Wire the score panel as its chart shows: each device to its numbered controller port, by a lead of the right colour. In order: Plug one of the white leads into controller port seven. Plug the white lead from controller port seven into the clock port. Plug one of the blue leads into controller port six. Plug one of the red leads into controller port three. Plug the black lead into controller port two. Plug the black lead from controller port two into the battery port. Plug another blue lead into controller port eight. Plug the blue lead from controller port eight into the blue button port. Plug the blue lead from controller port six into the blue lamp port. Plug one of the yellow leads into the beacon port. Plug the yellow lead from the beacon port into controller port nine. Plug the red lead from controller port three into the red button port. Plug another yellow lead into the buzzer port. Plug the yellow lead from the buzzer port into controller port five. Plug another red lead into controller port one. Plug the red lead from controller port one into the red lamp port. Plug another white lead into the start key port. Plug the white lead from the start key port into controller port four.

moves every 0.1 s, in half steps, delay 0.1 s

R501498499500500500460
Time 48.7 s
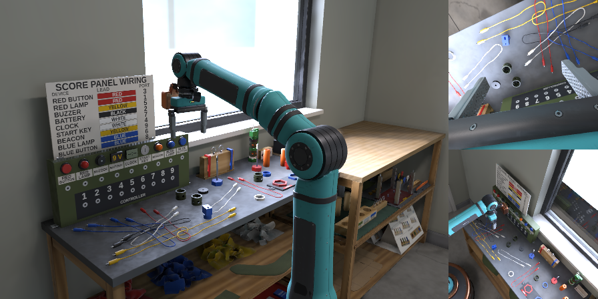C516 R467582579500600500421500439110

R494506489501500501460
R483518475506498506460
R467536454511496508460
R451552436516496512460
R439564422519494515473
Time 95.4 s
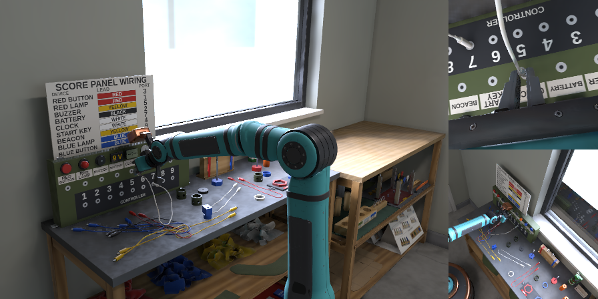C516 R414627609441557557430500429011

R493498507
R487498513
R481500520
R479500522
R481498520
R482496519
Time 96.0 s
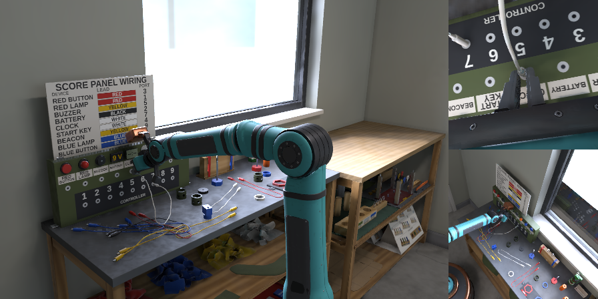C516 R411628611442558557430500429011

R485496516
hold
R497496506
R503496500
R504496499
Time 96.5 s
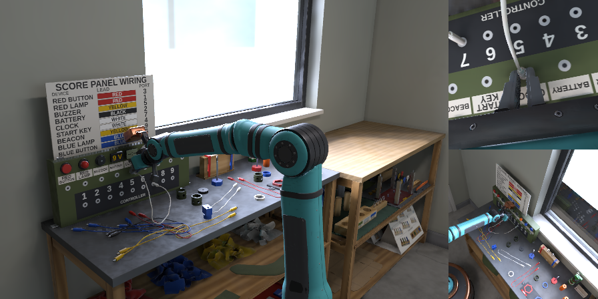C516 R410628612442559557430500428011

hold
R504496499501500501500
hold
hold
hold
R503496500500500500514
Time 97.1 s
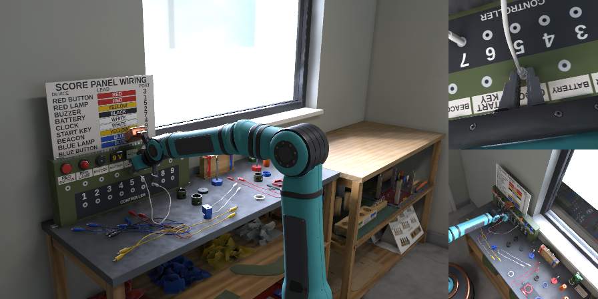C516 R410628612441558557430500428011

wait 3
R501498499
hold
hold
R517490483
R532484467
R558478440
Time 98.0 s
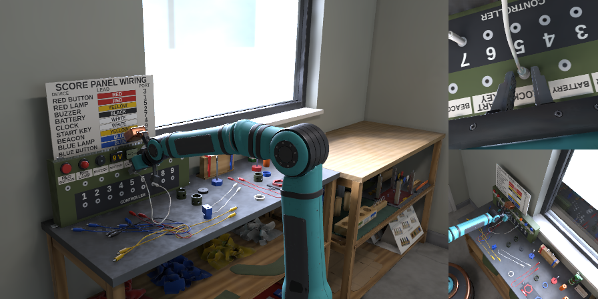C516 R410627612441558557430500428025

R575478417500502500500
R585488401
R582502390500504500500
R562520387500506500500
R534534388500506500500
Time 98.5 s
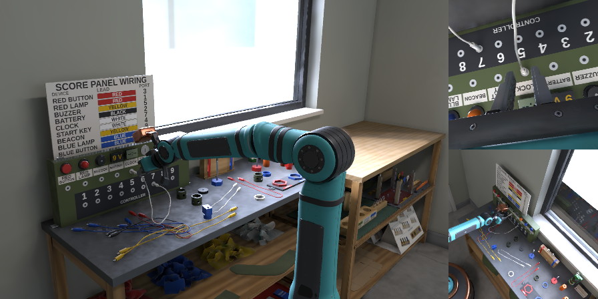C516 R422625598442558557430500429025

R498544398500508500500
R472552408500508500500
R452564420500508500500
R445576427500508500500
R450586440500508500500
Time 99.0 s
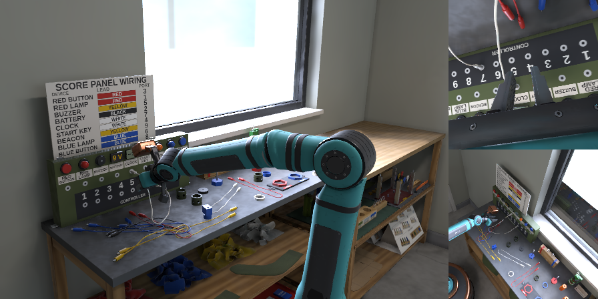C516 R423633580445557560426500433025

R461590454
R474576469500504500500
R486556480
R494534489499502501500
hold
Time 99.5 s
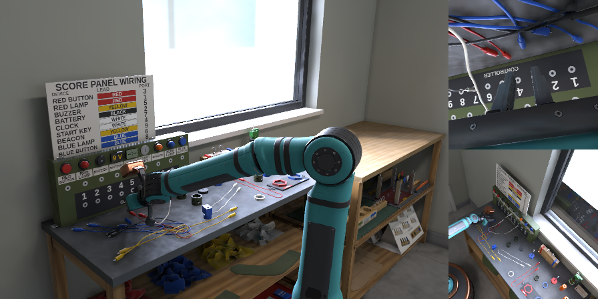C516 R415649571447557563424501436025

hold
R501500499
hold
hold
R492508511
R483522523
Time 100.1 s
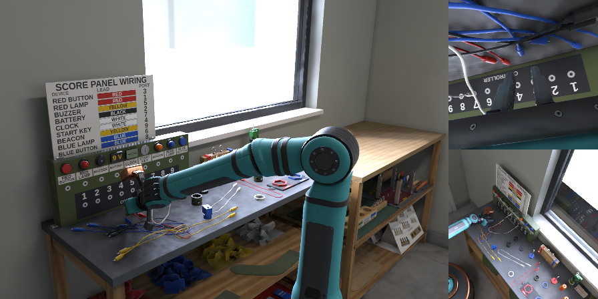C516 R415650571447557563423500436025

R478540529
R479554527
R486552517
R493542507
hold
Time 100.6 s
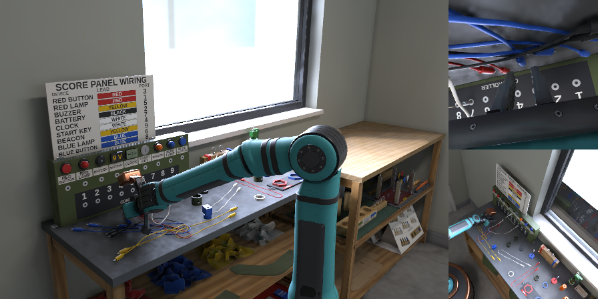C516 R411658575447558563423500436025

R501510499
hold
R503500500500500500475
hold
hold
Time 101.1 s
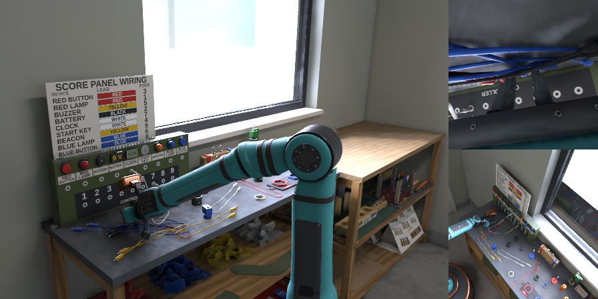C516 R411661575447557563423500436011

hold
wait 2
R506476497
R514450491499500499500
R531420483493498499500
R552400472487498499500
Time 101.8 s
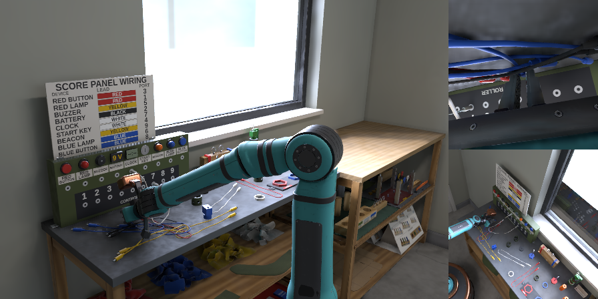C516 R412658575448558563423500436010

R573398471482496499500
R589402475479494502500
R593422493480492506500
R589442511485492510500
R581464531490494513500
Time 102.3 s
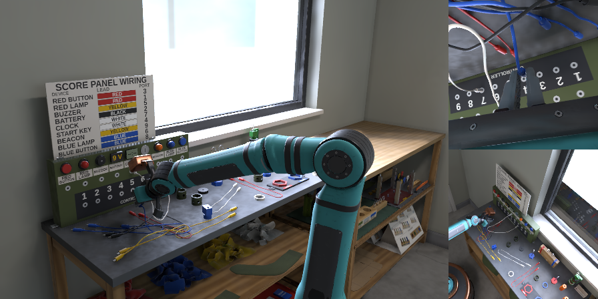C516 R424642571446564555425493435010

R573478546495496514500
R566488556496496516500
R560496561497498517500
R551500569499498518500
R541506573500500520500
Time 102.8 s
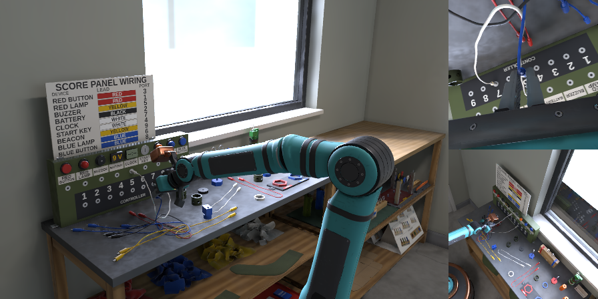C516 R437638579439561550428483432010

R522510577503500520500
R507516579505500518500
R488520578506502520500
R477524575507502518500
R466526570509504517500
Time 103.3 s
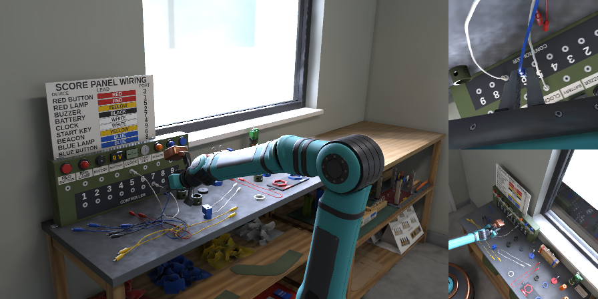C516 R441641594431552550432474432010

R457526567507504515500
R449526567507504515500
R442524569507504515500
R436524575509504514500
R433520575507504513500
